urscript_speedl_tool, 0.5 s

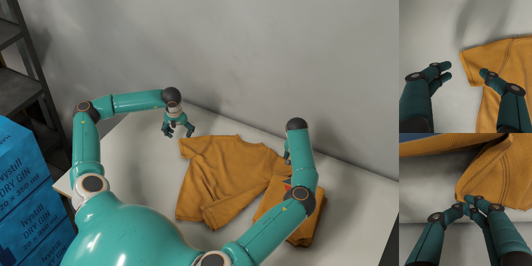R 302 1277 1141, 13 97 22, -87 0 49, 0, tips 0 -1 144, 12 5 147, -12 -3 145. L -139 1250 1286, 4 98 21, 98 0 -21, 52, tips 0 35 145, 12 -34 146, -12 -34 146. Camera 1327, -3 70 72, 100 5 0

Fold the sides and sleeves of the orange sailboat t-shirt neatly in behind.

speedl(in_tool([0.006, -0.010, 0.023, 0.00, 0.00, 0.00]), a=5) # right
rq_move(182) # right
set_thumb([0.000, -0.108, 0.037]) # right
set_index([0.000, 0.099, 0.027]) # right
set_middle([0.000, 0.089, 0.027]) # right
speedl(in_tool([0.002, 0.008, 0.033, 0.03, -0.10, -0.21]), a=5) # left
rq_move(196) # left
set_thumb([0.000, -0.030, -0.006]) # left
set_index([0.000, 0.027, -0.004]) # left
set_middle([0.000, 0.026, -0.004]) # left
